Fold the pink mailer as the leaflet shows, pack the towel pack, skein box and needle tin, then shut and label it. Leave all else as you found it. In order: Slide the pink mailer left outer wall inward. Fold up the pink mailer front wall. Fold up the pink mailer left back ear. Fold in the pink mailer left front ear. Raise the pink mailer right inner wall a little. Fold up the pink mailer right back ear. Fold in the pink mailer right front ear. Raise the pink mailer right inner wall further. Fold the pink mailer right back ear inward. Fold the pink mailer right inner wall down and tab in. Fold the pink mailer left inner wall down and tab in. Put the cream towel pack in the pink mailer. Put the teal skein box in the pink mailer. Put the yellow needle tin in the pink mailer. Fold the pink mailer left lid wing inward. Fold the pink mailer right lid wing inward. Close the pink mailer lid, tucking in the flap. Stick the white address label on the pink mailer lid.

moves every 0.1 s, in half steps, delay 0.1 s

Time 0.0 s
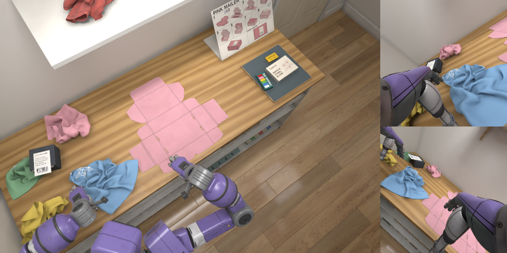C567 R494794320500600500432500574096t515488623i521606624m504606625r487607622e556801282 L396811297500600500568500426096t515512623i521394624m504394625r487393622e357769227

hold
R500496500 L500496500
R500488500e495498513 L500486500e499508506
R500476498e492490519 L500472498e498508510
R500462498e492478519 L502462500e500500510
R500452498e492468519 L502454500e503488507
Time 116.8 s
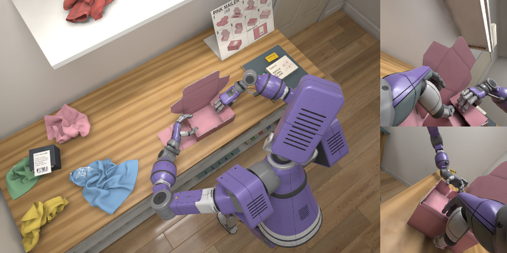C567 R552838420487599492415484449059t515510624i521583625m504585626r488582621e643801408 L510828394586519547540531414051t519484624i521418625m504418625r490415621e480792288

R503514503507500487500t500507500i500497500m500495500r500496500
R503514503509500488500i500496500m500496500r500496500
R503514503509500488500t500505500i500495500m500495500r500496500
R503514505508500491500t500505500i500495500m500495500r500495500
R505516505505500497500t500505499i500495499m500495499r500495500
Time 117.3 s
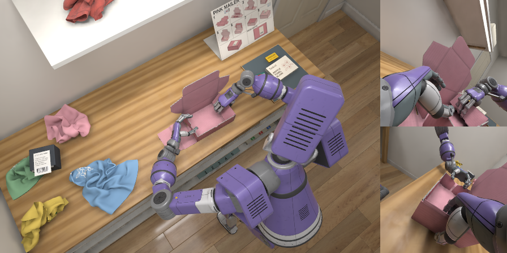C567 R553841420498600499414497449045t515518624i521579625m504579625r488577621e641800409 L510828394586520547540531414051t519484624i521418625m504418625r490415621e480792288

R507516506504500499500t500505499i500495500m500495500r500495500
R507516506506500501500t500504499i500496500m500495500r500499500
R505512505t500503500i500496500r500499500
R505508505t500505500i500495500m500496500
R505504505t500506499i500494499m500495499
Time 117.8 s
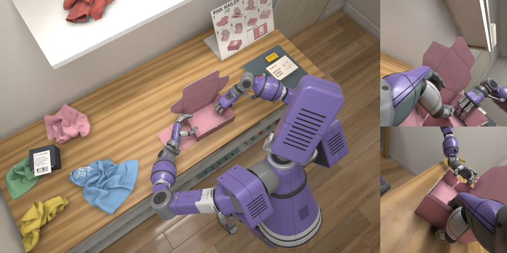C567 R554844421497600503414499448034t515525624i521574625m504574625r488573621e642800408 L510828394586520547540531414050t519484624i521418625m504418625r490415621e480792288

R507504506500498498500t500506499i500493499m500494499
Rt501506499i500492499m500493499r500499500
R507504506t501506499i500492499m500493499
R505502505t501507498i500492499m500494499r500498500
R505502505498498500500t500508498i500491498m500493499
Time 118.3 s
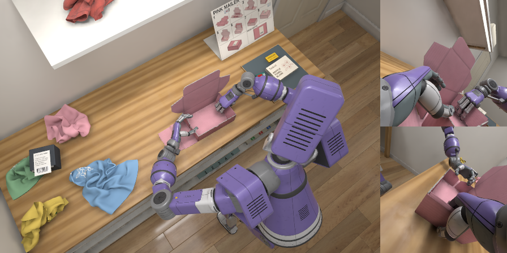C567 R555845422497600503415500447022t516532623i521570625m504570625r488572621e643800408 L510828394586520547540531414051t519484624i521418625m504418625r490415621e480792288

Rt500508498i499490498
R505500505t500508498i499490498m501492498r500498500
R505500505500498498500t501509497i499489497m501491497
R505500505t501510497i500488497r500498500
Rt501511497i500487497m500491498r500498500
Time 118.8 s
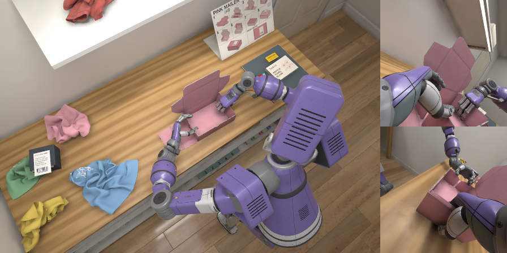C567 R556845422498600503416500446016t516536622i520567625m504567625r488569621e643800409 L510828394586520547540531414051t519484624i521418625m504418625r490415621e480792288

Rt501511496m500491497r500498500
Rt501513495i500486496m500490497r500497499
Rt501515495i500485496m500490497
Rt501515494i499484495m500489496r500498500
Rt501517494i499484495
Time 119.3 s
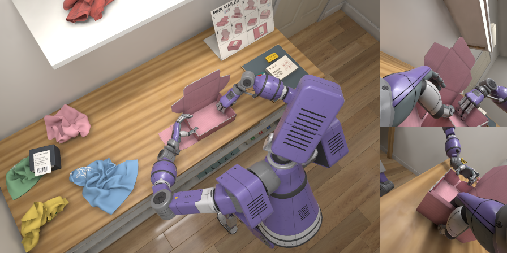C567 R556845422498600503416500446013t516537622i521565625m504565626r488566621e643800409 L510828394586519547540531414051t519484624i521418625m504418625r490415621e480792288

Rt502518493i499483495m501489496r500498500
Rt502519492i499483494r500497499
Rt502520492i499482494m501488496
Rt502522491m501487495
R498500502t502519492i500483494m500488495r500499500
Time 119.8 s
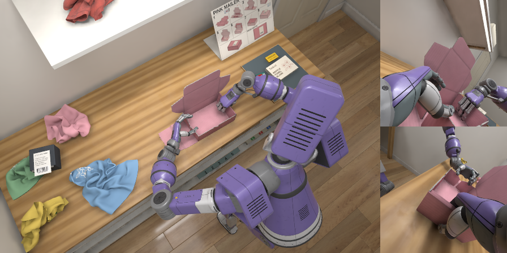C567 R556845422498600503416500446011t516538622i520564625m504564626r488564621e643800409 L510828394586520547540531414051t519484624i521418625m504418625r490415621e480792288

R494500499t501513496i500489497m500492497
R491500496t500504499i500496499m500498499
R491498496t500500499i499501500m500501500r500501500
Rt500500499i500502500m500502500r500502500
R498500500t499497501i501498500m500498499r500499501
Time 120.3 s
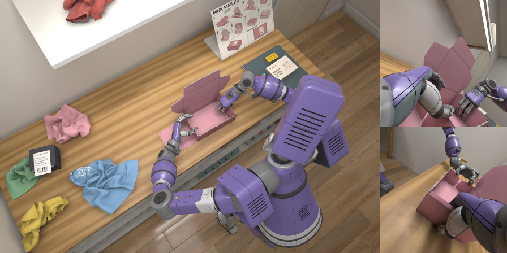C567 R556845422499600503416500446016t515534623i520564625m504564626r488564621e642800409 L510828394586520547540531414051t519484624i521418625m504418625r490415621e480792288

R500502502t500501500r500496501
R503502503t501511498i500492498m501494498r500493501
R503502505t502524491i499486495m501492497
R505502505t504533484i499481492m501490495r500494498
R503500503t504530485m500491496r500493497
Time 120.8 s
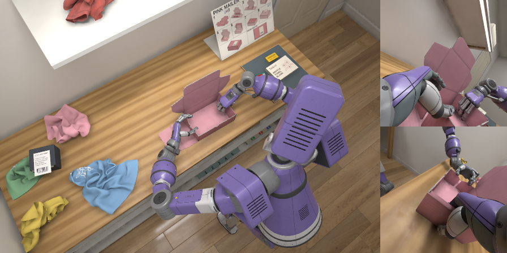C567 R556845422498600503416500446009t516537623i521561625m504561625r488560622e643800409 L510828394586520547540531414051t519484624i521418625m504418625r490415621e480792288

R502500502i499483493m500491496r500493497
Rt504526487m500492497
hold
hold
hold
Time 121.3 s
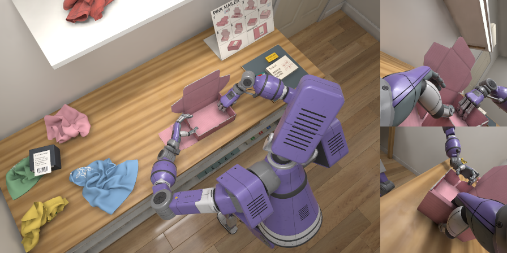C567 R557845423498600502416500446004t515540622i521559624m504559624r487559621e643800409 L510828394586520547540531414051t519484624i521418625m504418625r490415621e480792288

hold
R502498498515498517500t503520491i499488495m500495498 L500510500
R507498495529496535500t502516494i500490497m500496499r501495498e573502477 L500508500
R510498494537496545500t502513495i500492498m500497499 L502506498
R508498493537496545500t502511496i500493498 L500504498
R507504495539494547500t502510497i499494498m500498499r501496498
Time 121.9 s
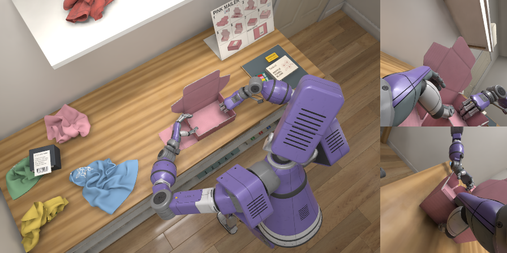C567 R557844422471593524419490442005t516539622i521559624m504559625r488558621e658801403 L510827394586520547540531414052t518485624i521418625m504418625r490416621e480791288

R509512496535490544500t501509497i499495498 L500506498
R507512497526492530500t499512496i499494498m500497499r500497499
R506514499514496513500t498513496i500494498m500496499r500499500
R504518499
Rt497513496m500498499
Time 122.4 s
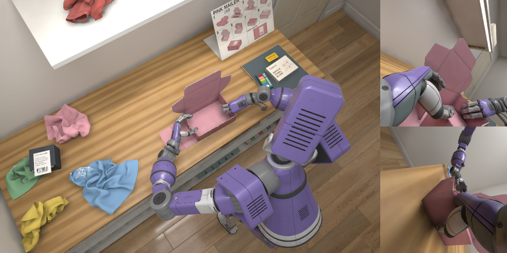C567 R557843422454581536423483438005t520536624i521557624m504557624r488557621e665801398 L510827394586520547540531414052t517486624i521418625m504418625r489416621e480791287

hold
hold
R506522499501488513500t497512496
R508524502498482520500
R508526502500486518500
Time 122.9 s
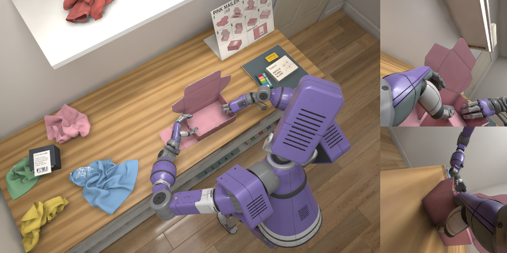C567 R557843422449580531426478436006t520535624i521557624m504557624r488557621e665801397 L510827393586520547540531414053t518486624i521418625m504418625r490417621e480791287

Ri500496499
hold
hold
hold
R506530501t496512496i499497499m500499500
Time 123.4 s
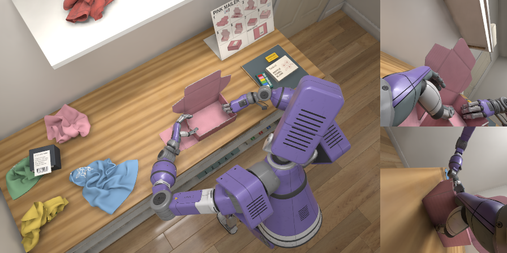C567 R557843422448579532427478435007t520535624i521557624m504557624r488557621e665801397 L510827393586519547540531414053t518486624i521418625m504418625r490417621e480791287

R506534501500492508500t496511496
R506534499t496510497i500498500
R506534499t496509498
Rm501500500
Rt496508498i500498499
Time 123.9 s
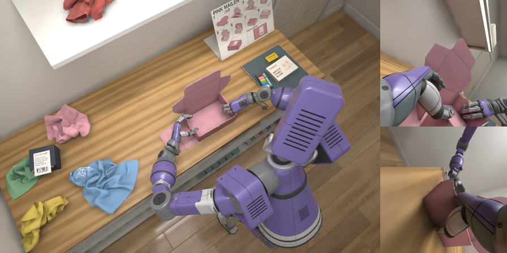C567 R557843423447578532428478434008t520535624i521558624m505557625r488557621e665802397 L510827393586519547540531414053t517487624i521418625m504418625r490417621e480791287

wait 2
R504524499502498502500t497517494i499493498m500498499 L501484504
R502514498505502497500t499528487i499487495m500494497r500497499 L499460504500502502500
R499504496507504497500t501533483i499484493m500492496 L483450494510514521500t499502500r498500500
R495494495513502499500r500495498e505490505 L463454480519526543500t500503500i500498500m500499500r499499500
R495494495510502500500t501531484i500482492m500490495 L449458471523534554500t500504500i500497500m500497500r500497500
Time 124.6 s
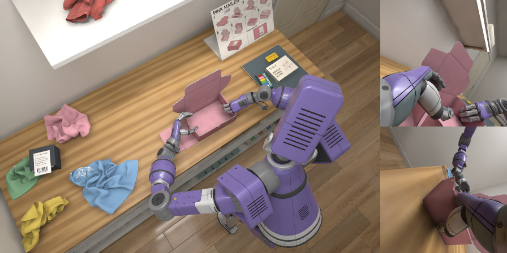C567 R558843423453581535424483437004t519539623i520557624m504558625r488558621e666800398 L508820392586526543532537413055t515488624i521418625m504418625r488417621e477785287

R497496497 L450460467522538558500i500498500m500498500r500498500
Ri499482492m500491496 L452462467523538556500t500503500i500497500m500497500r500497500
L455466470523536556500i500498500
R502500500496500507500 L460478477517536555500t500502500i500497500m500497500r500497500
R503500503493500513500 L466494485511534555500
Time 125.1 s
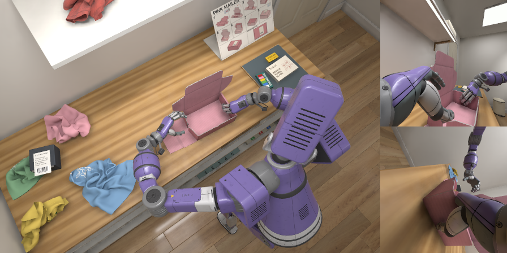C567 R557842422452579538424485437003t519538623i522557624m503556624r487556621e666799398 L495812384575560526481558421063t515492624i521414625m504414625r487414621e473773289

R505502503491500514500 L472504490505532554500t500502500
R505502503491500514500 L473506490505530554500i500499500m500499500r500499500
R505502503491500514500 L473504490505530554500t500502500i500499500m500498500r500499500
R505502503490500516500 L474506488505532554500i500499500
R506502501490500516500 L476506489504532556500i500498500r500498500
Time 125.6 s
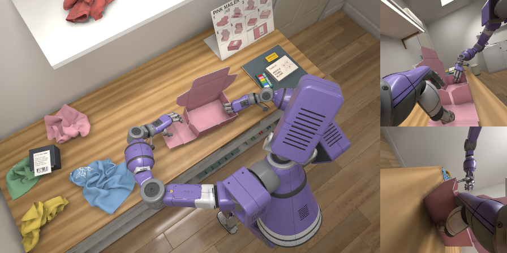C567 R558842423443575532427471438003t519538623i522557624m503556624r487556621e668802395 L487814380544589513435541436067t515494624i521412625m504412625r487412621e472765295

R505502503491500514500 L476512489506528550500
L476538487509518526500i500499500
L482564490508508502500e502522509
L504560501506502493500
L527530518
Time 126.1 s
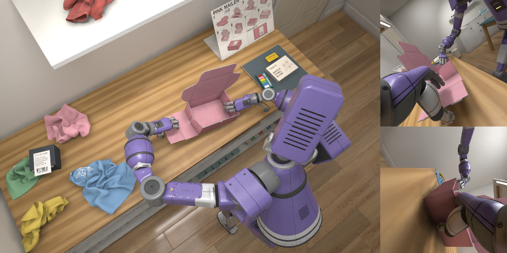C567 R558842423437572529429462440003t519538623i522557624m503556624r487556620e668804392 L480823378523596513417527451069t515495624i521411625m504411625r487410621e472766296

R498498498503500497500 L532504523497500503500
R498500498506500493500e501482515 L522492519494498511500
R495500497506500489500 L519490514491498514500
R495498497509500488500t499531484i498482492m501492496r501499500 L521492515490500516500t500499501
R493498494509500486500 L526498514
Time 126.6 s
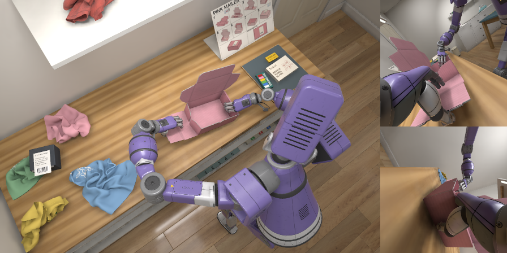C567 R558842423442575532427469439003t519538623i522557624m503556624r488556620e668800396 L486824382516598510416519449071t515497624i521411625m504411625r487410621e472763300

R493498492510500482500 L527498516
R490498492512500480500 L533492519500500500500
R490500492513498478500t499524489i499486494m501494497 L542478525498500502500t500495501
Rt499509497i500495498m500498499r500499500 L563462538494500507500t500495501
R498500498502500498500t500499500i500501500m500501500r500501500 L581450550493500513500t500495500
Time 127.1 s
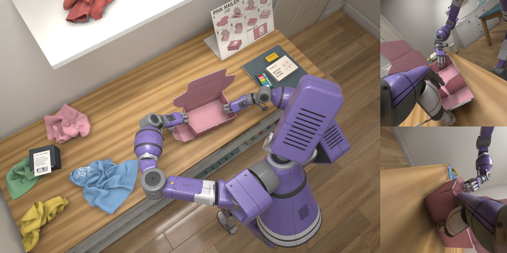C567 R557842422455580539424488436003t519538623i521557624m504556624r488555621e666797401 L494821387512599506415514449072t515497624i521411625m504411625r487410621e472759304

R502500500499500506500t500499500m500502500r500502500 L593456555493500513500t500496500
R502502500496500507500t499499500i500502500m500502500r500503500 L596470558494500509500t500496500
R502506502t499499499i500502500m500503500r500504500 L589490552498500502500
R500508500t499499499i500503500m500503500r500504500 L578504547503500495500
R500512498t498499499i500503500 L556514535508500490500t500498500
